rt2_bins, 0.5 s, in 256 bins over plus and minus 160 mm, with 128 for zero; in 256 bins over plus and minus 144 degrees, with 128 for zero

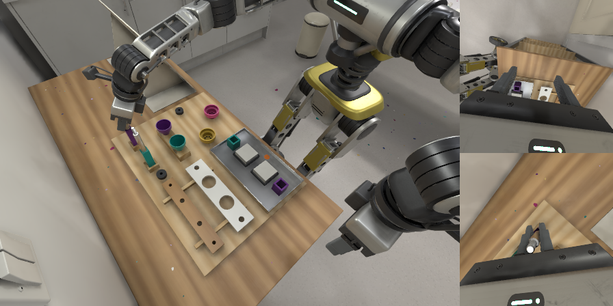R 691 -127 917, 39 -17 -91, -40 -92 0, 13. L 386 392 1010, 0 -1 -100, 98 18 0, 76. Base. Camera 627 380 1398, -28 -49 -83, -89 46 3

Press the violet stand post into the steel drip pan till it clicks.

0 114 145 181 128 128 136 255 128 128 128 128 128 128 79 128 128 128
